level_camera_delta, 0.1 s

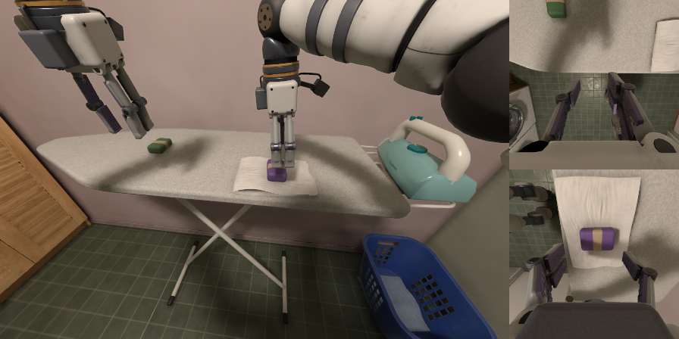R 62 189 344, 10 100 0, 7 0 100, 94. L -234 109 301, 2 99 17, 99 0 -11, 46. Camera 1150, 0 58 82, 100 0 0

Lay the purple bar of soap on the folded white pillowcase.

R529474473500504503500 L500500500
